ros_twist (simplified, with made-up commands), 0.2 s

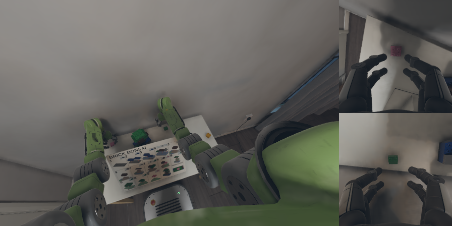R 604 -125 97, 12 2 -99, -15 99 1, 57, tips 18 -36 147, 18 37 147, -18 36 146, -18 -36 147. L 562 294 59, 0 0 -100, 34 -94 0, 38, tips 18 27 147, 18 -27 147, -18 -27 147, -18 27 147. Base. Camera 106 -21 909, 57 -17 -81, -29 -96 0

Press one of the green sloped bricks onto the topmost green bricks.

right_twist: {linear: {x: 0.012, y: -0.029, z: -0.081}, angular: {x: 0.00, y: -0.05, z: 0.01}}
right_gripper: {position: 0.057}
right_thumb: {thumb_x: 0.000, thumb_y: 0.000, thumb_z: 0.000}
right_index: {index_x: 0.000, index_y: 0.000, index_z: 0.000}
right_middle: {middle_x: 0.000, middle_y: 0.000, middle_z: 0.000}
right_ring: {ring_x: 0.000, ring_y: 0.000, ring_z: 0.000}
left_twist: {linear: {x: 0.000, y: 0.000, z: 0.000}, angular: {x: 0.00, y: 0.00, z: 0.00}}
left_gripper: {position: 0.038}
left_thumb: {thumb_x: 0.000, thumb_y: 0.000, thumb_z: 0.000}
left_index: {index_x: 0.000, index_y: 0.000, index_z: 0.000}
left_middle: {middle_x: 0.000, middle_y: 0.000, middle_z: 0.000}
left_ring: {ring_x: 0.000, ring_y: 0.000, ring_z: 0.000}
cmd_vel: {linear: {x: 0.000, y: 0.000}, angular: {z: 0.00}}
